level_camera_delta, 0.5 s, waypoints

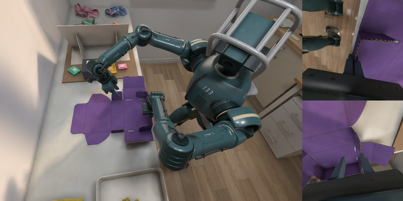R -123 708 553, 39 92 9, -17 -3 99, 40. L 74 765 441, -3 99 14, -99 -1 -14, 3. Base. Camera 815, 8 81 58, 99 -10 0

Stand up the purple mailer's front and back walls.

R498568520501502473500 L531502497500497498498 B500500500
